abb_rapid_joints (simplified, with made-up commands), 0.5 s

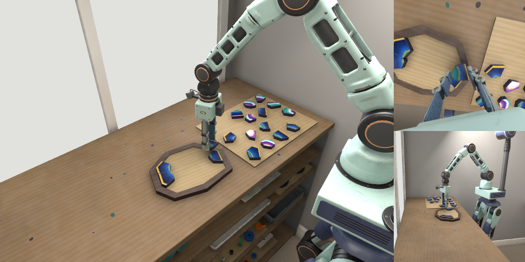R joints -4 38 -1 103 0 39 -10, 519 25 74, -2 -1 -100, 23 -97 0, 46. Torso joints 432. Base. Camera 41 708 754, 49 -63 -61, -79 -61 -1
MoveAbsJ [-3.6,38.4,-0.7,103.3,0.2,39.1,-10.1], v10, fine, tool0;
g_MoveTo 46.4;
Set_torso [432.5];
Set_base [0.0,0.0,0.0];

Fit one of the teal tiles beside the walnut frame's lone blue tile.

MoveAbsJ [-4.8,40.5,0.1,101.5,-0.2,38.6,-10.5], v50, fine, tool0;
g_MoveTo 40.7;
